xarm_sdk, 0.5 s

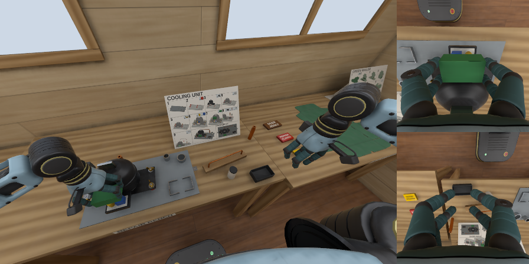R 270 -408 247, 0 1 -100, 1 100 1, 26, tips 18 -21 131, 19 21 131, -19 21 131, -19 -21 131. L 371 231 162, -1 0 -100, 1 100 0, 71, tips 18 43 131, 19 -45 131, -19 -45 131, -19 43 131. Base. Camera 130 -23 625, 67 -20 -72, -28 -96 0
right.set_servo_cartesian([270.0, -407.9, 246.7, 179.4, -0.1, 179.6])
right.set_gripper_position(197)
right.move_thumb(18.2, -21.1, 131.0)
right.move_index(18.6, 21.0, 130.6)
right.move_middle(-18.6, 20.7, 130.6)
right.move_ring(-18.6, -21.4, 131.1)
left.set_servo_cartesian([371.0, 231.2, 161.8, -179.9, -0.7, 179.5])
left.set_gripper_position(543)
left.move_thumb(18.4, 42.6, 130.8)
left.move_index(18.6, -44.9, 131.1)
left.move_middle(-18.6, -44.7, 131.1)
left.move_ring(-18.6, 43.0, 131.3)
base.move(0.0, 0.0, 0.0)

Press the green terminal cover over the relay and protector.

right.set_servo_cartesian([269.7, -408.2, 246.6, 179.4, -0.2, 179.6])
right.set_gripper_position(198)
right.move_thumb(18.7, -20.7, 131.0)
right.move_index(18.6, 21.1, 130.5)
right.move_middle(-18.6, 20.5, 130.7)
right.move_ring(-18.6, -21.3, 130.9)
left.set_servo_cartesian([370.6, 230.9, 134.6, -179.8, -0.4, 179.6])
left.set_gripper_position(429)
left.move_thumb(18.4, 19.2, 127.3)
left.move_index(18.6, -8.7, 124.2)
left.move_middle(-18.6, -8.6, 124.1)
left.move_ring(-18.6, 9.2, 125.1)
base.move(0.1, 0.1, 0.0)
